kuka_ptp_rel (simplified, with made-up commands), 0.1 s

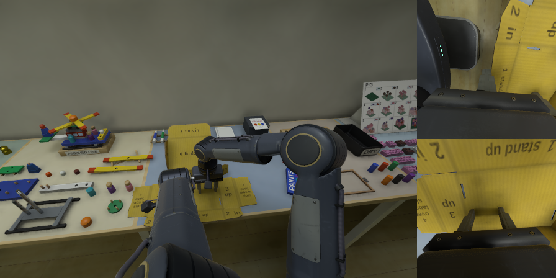R joints -14 42 12 90 -32 60 42, 487 -56 15, 1 0 -100, 0 100 0, 54. L joints -87 55 -75 116 -141 -61 84, 336 42 35, -3 0 -100, 100 1 -3, 0. Torso joints 347. Base. Camera 56 -10 614, 78 -9 -61, -11 -99 0

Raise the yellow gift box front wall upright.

R: GRIP(54.1)
L: PTP_REL {A1 0.43, A2 -0.18, A3 -0.54, A4 -1.47, A5 -0.65, A6 -1.31, A7 0.23}
